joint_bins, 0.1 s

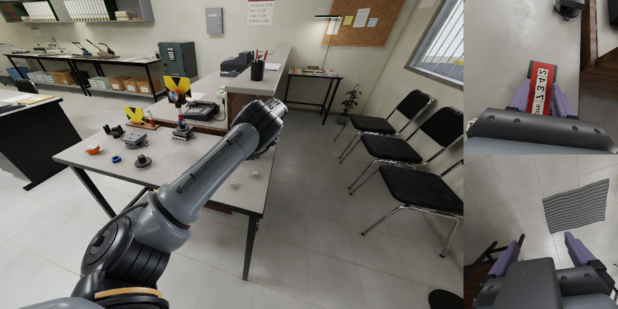R joints 91 0 -109 81 -71 4 -153, 461 46 706, 0 2 -100, -59 -81 -1, 94. L joints 118 25 131 54 -14 74 89, 390 770 953, -52 31 -80, 51 86 0, 43. Torso joints 245. Base. Head 77 37. Camera 179 85 1392, 18 78 -61, 97 -22 0

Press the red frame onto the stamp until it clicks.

128 128 128 128 128 128 128 255 128 128 128 128 128 128 128 89 128 128 128 128 128 128
